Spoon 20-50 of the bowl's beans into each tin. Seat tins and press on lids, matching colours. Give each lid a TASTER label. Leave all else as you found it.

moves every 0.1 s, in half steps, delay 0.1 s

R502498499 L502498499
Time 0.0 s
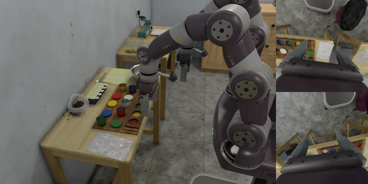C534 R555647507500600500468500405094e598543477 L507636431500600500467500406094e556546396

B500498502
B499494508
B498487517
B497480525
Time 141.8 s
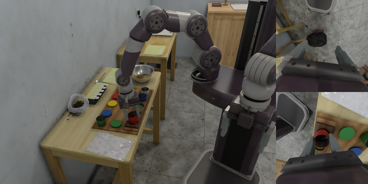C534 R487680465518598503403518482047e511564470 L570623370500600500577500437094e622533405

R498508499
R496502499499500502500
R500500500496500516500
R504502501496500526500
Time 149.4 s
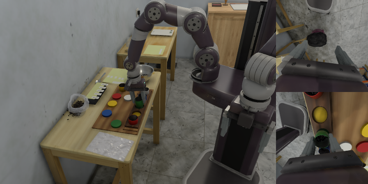C534 R495681497520598496404520520046e515562493 L570622370500600500577500437094e622533405

R498508501
R496502501501500504500
R501500502503500516500
R502502501504500526500
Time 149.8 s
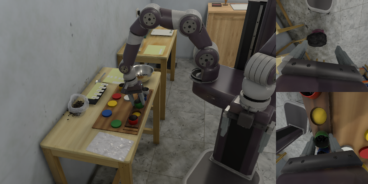C534 R494682497520598496404521520046e514563493 L570622370500600500577500437094e622533405

R504506501507500529500
R506508498506500525500
R506504498503500516500
hold
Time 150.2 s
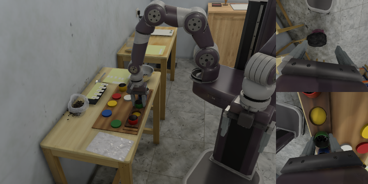C534 R495684496500600500402500521046e518560492 L571622370500600500577500437094e621533405

hold
hold
R502500499499500498512
hold
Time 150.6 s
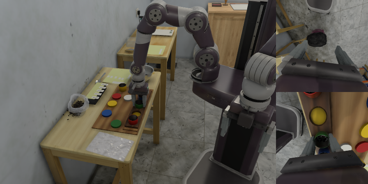C534 R495684497500600500402500521046e518560492 L570622370500600500577500437094e621533405

hold
hold
R502486501
R501460504
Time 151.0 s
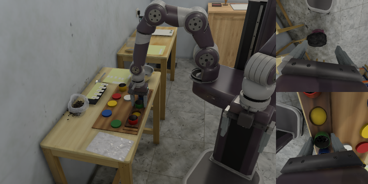C534 R495684496501600500402501521058e519560492 L570622370500600500577500437094e621533405

R493448519501500502506
R474462552500502500500
R460480581
R455490593
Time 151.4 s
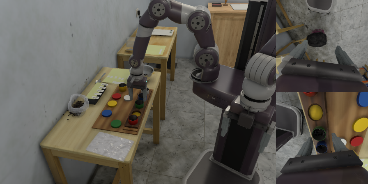C534 R490675507500600499402500522064e521556497 L571623370500600500577501437094e622533405

R453492594
R453494592502502501500
R455494591
R455492593502502501500
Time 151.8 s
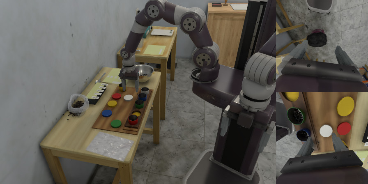C534 R479674527500600500403500523064e518562508 L571622370500600500577500437094e622533405

R455492591
R457494586500502500500
R465496571
R482498537
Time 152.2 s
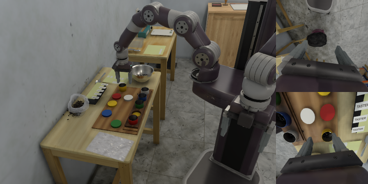C534 R471673543501600499403501524064e515570517 L570622370500600500577500437094e622533405

R495498512
hold
hold
hold
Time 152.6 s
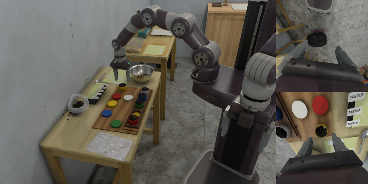C534 R469673546500600500403500524064e515571518 L571622370500600500577500437094e622533405

hold
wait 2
R501498498
hold
hold
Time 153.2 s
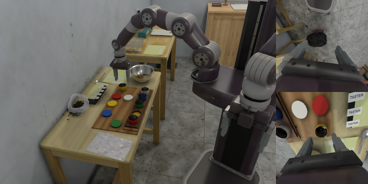C534 R469673546500600500403500524064e514571518 L571622370500600500577500437094e622533405

hold
R499520490
R498544480
R499552484
R502548493
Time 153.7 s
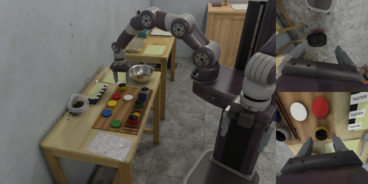C534 R469679544501600500403501524064e512575518 L571622370500600500577500437094e622533405

R503530497
hold
hold
hold
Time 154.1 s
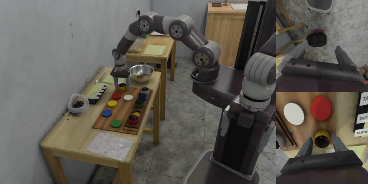C534 R469685543500600500403500524064e511578518 L571622370500600500577500437094e622533405

hold
R500498500501500502460
R500498500501500502460
R502498499500500500460
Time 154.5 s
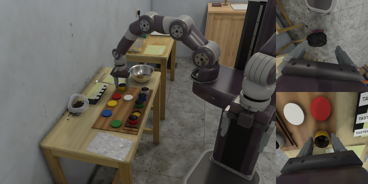C534 R468685543500600500403500524047e511578518 L571622370500600500577500437094e622533405

R502498499500500500490
R502498499500500500490
R502498499500500500490
hold
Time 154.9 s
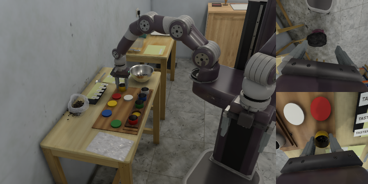C534 R469685543500600500403500524047e511578518 L571622370500600500577500437094e622533405

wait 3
R502472499
R503446497
R512438478500498500500
R520446456500494500500
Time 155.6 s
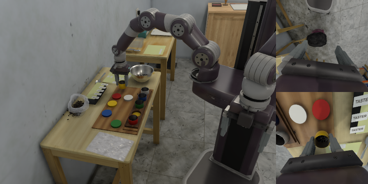C534 R470675540499600500403499523047e514571516 L571622370500600500577500437094e622533404

R530468434499490498500
R537490417499488498500
R539500410499488498500
R539500410498490499500
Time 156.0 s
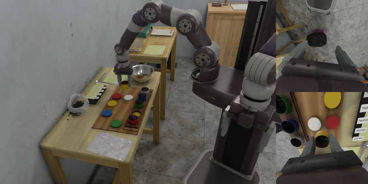C534 R477672522500600501401500514047e517561506 L570622370500600500577500437094e622533405

R540500412498488501500
R539500410498488501500
R539500410499488498500
R540500412499488498500
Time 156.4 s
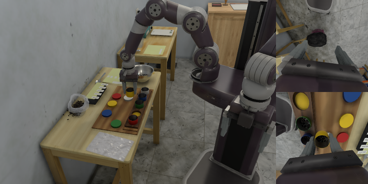C534 R486673503500600501400500505047e520555496 L571622370500600500577500437094e621533405

R539500417498490501500
R534500427498490501500
R519500454
R507500483
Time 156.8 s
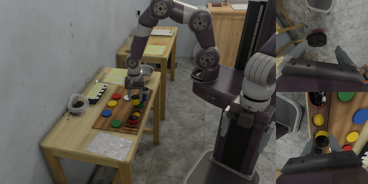C534 R491673491500600501400500500047e523553487 L571623370500600500577500437094e621533405

hold
R502498501
hold
hold
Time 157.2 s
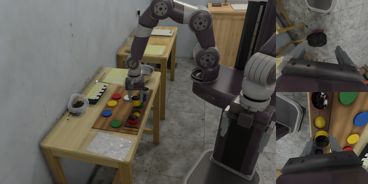C534 R491673491500600500400500500047e523553487 L570622370500600500577500437094e621533405

R502500479
R502504460499500498500
R503512455500500492500
R503520461500500485500
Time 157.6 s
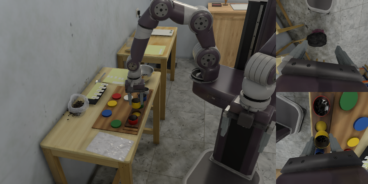C534 R491675483504600501400504500047e521554483 L571622370500600500577500437094e621533405

R503526474500500479500
R502528485499500475500
R498524494497500478500
R500518500499500484500
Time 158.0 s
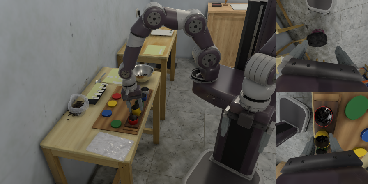C534 R491680480520598500402520500047e512562481 L570623370500600500577500437094e622533405

R498508501
R496502499501500502500
R500500500501500516500
R504502501500500527500
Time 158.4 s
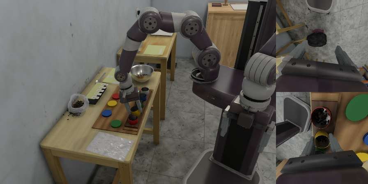C534 R490682480515599500401515500047e512563481 L570623370500600500577500437094e622533405

R506504500499500530500
R509508501500500527500
R506504500501500516500
hold
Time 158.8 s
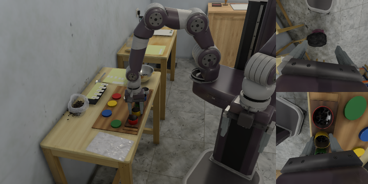C534 R491684480500600500400500500047e516561481 L571622370500600500577500437094e621533405

hold
R502500501
hold
R502500501500500500511
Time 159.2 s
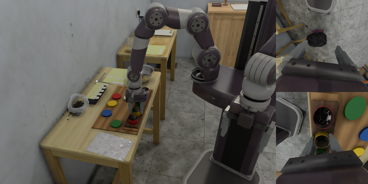C534 R491684480500600500400500500048e516561481 L570623370500600500577500437094e621533405

hold
hold
hold
R502484499
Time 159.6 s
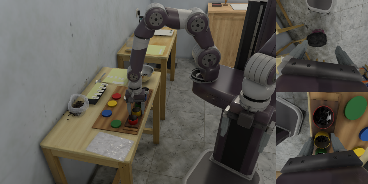C534 R491684480500600500400500500058e516561481 L570622370500600500577500437094e621533405

R502462499
R489454493500488500510
R472466484500470500500
R457482476500458500500
